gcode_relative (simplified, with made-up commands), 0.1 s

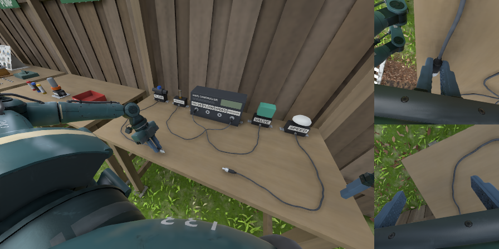R 470 -284 982, 0 0 -100, 0 100 0, 110. L 334 385 887, 8 -49 -87, 99 14 1, 13. Base. Head 35 39. Camera 99 49 1345, 63 45 -63, 58 -82 0

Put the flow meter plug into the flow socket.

T2 G91 G1 X16.8 Y-4.5 Z12.5 A0.0 B-0.1 C5.4 S0.2
